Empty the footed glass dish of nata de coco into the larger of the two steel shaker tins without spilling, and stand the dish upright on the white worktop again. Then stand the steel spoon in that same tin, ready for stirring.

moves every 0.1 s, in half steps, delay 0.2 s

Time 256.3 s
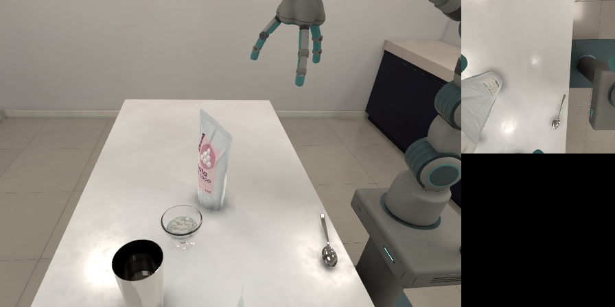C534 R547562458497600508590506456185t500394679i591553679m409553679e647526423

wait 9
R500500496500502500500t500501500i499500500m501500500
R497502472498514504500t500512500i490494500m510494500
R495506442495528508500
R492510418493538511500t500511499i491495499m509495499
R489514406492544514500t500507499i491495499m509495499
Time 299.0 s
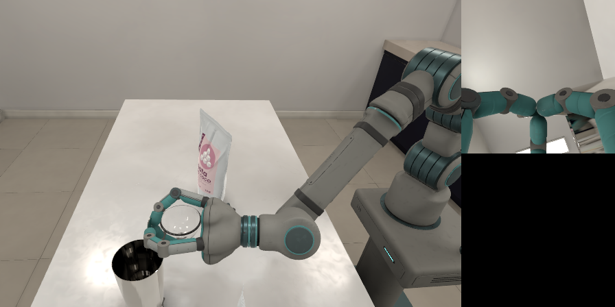C534 R468614352400506506499565424010t500486659i510504659m484510660e610549401

Ri505503501
Ri501501500
Ri499500500
Ri498499500
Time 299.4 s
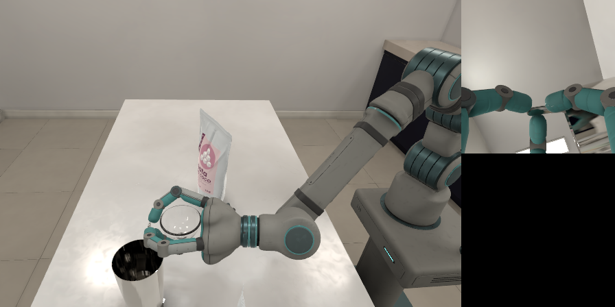C534 R468614352400506506499564424020t500481661i518510661m484509661e610549401

hold
hold
hold
hold
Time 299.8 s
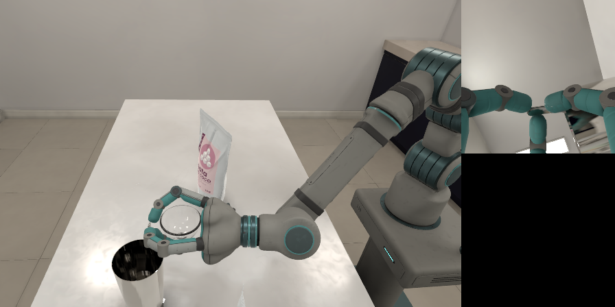C534 R468614352400506506499564424019t500481661i517510661m484509661e610549401

hold
hold
hold
R516488499t500496500i504502500m496503500
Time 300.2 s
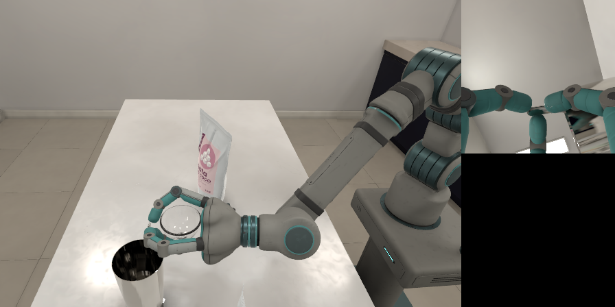C534 R468614352400506506499564424019t500481661i516510661m484509661e610549401

R532476499t500485501i514508502m486509503
R546462498t500481510i522513516m475514517
R555454497t500479516m480511517
R561442496m489506512
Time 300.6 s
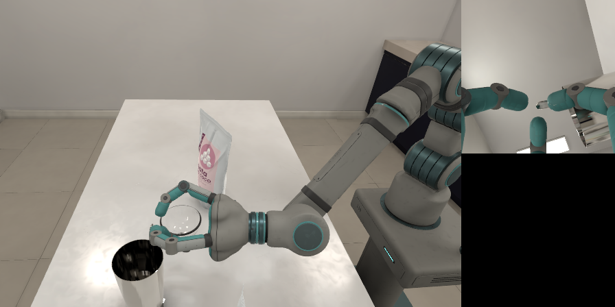C534 R472610352400506506499564424036t500472662i523514662m476514662e614547402

R565438495
R563440496t500498502
R559444497
R546456498
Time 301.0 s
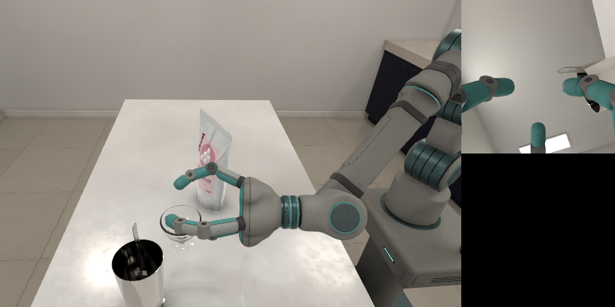C534 R486598351400506506499564424071t500456678i539523677m461523678e626540406

R531468497
R517484497
R504494500
hold
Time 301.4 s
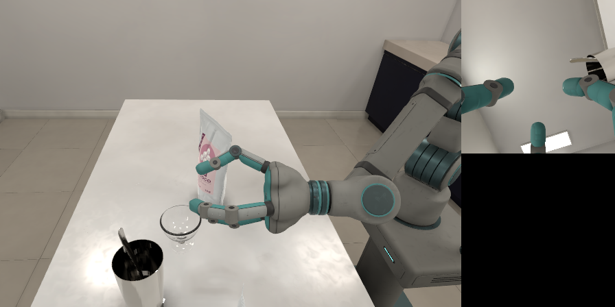C534 R495589350400506506500565424071t500455678i539523677m461522678e636536411

hold
hold
hold
hold
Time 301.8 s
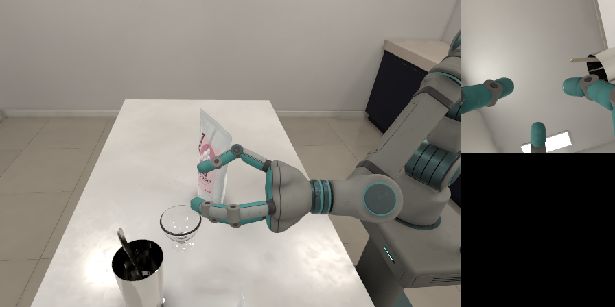C534 R495589350400507506499565424071t500455678i539523677m461522678e636535411

hold
hold
hold
hold
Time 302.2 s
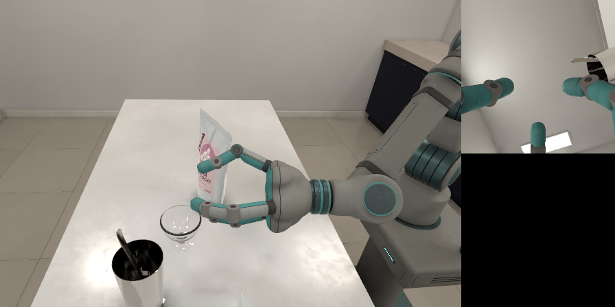C534 R495589350400506506499564424071t500455678i539523677m461522678e636535411

hold
hold
hold
hold
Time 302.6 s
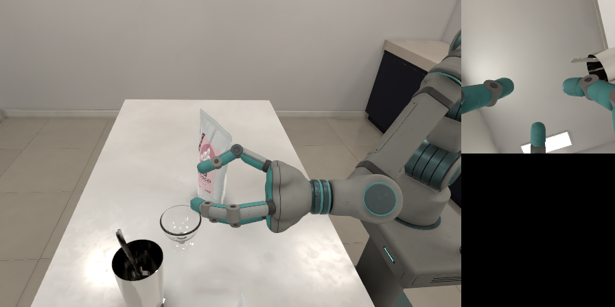C534 R495589350400506506499564424071t500455678i539523677m461522678e636535411

hold
hold
hold
hold
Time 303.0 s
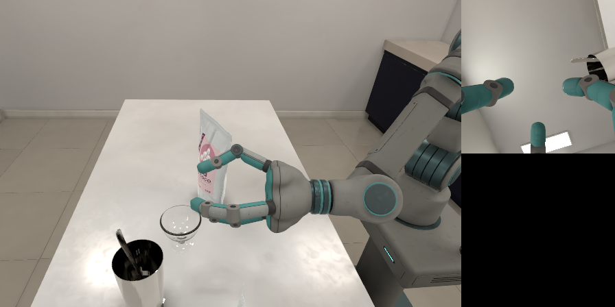C534 R495589350400506506499564424071t500455678i539523677m461522678e636535411

hold
hold
hold
hold
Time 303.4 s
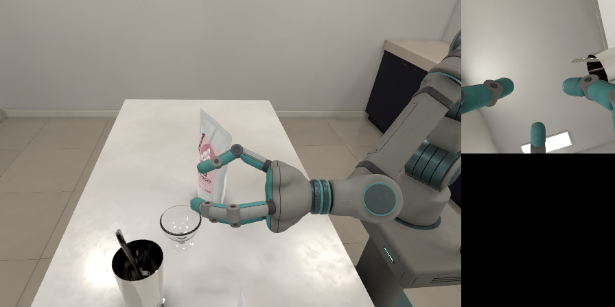C534 R495589350400506506499564424071t500455678i539523677m461522678e636535411

hold
hold
hold
hold
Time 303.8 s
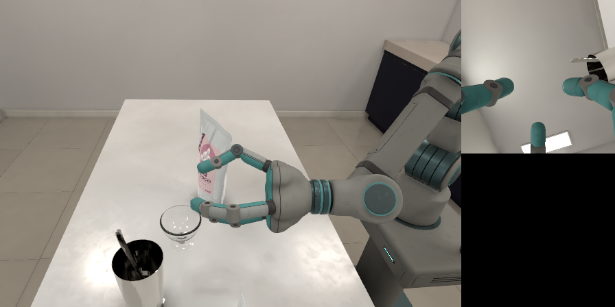C534 R495589350400506506499564424071t500455678i539523677m461522678e636535411

hold
hold
hold
hold
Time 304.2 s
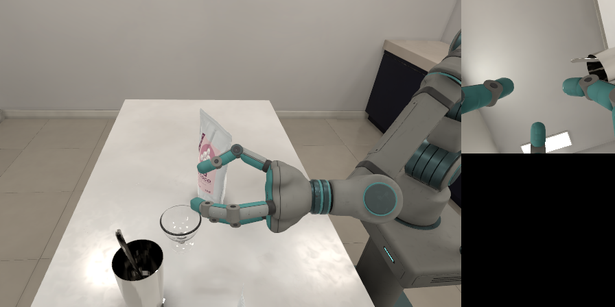C534 R495589350400506506499564424071t500455678i539523677m461522678e636535411

hold
hold
hold
hold
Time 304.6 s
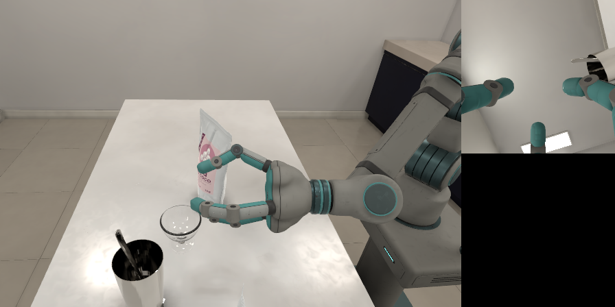C534 R495589350400506506499564424071t500455678i539523677m461522678e636535411

hold
hold
hold
hold
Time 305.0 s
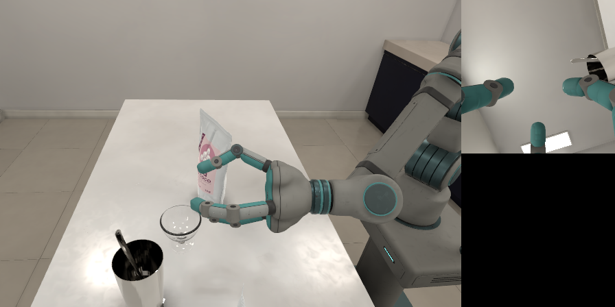C534 R495589350400506506499564424071t500455678i539523677m461522678e636535411

hold
hold
hold
hold
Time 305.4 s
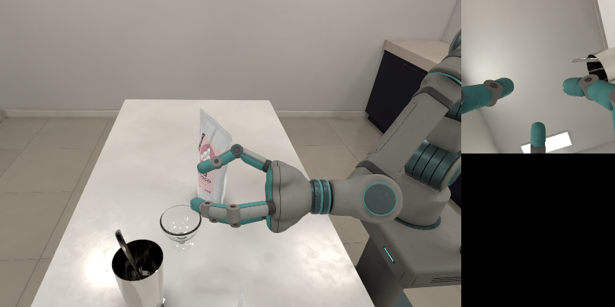C534 R495589350400506506499564424071t500455678i539523677m461522678e636535411

done
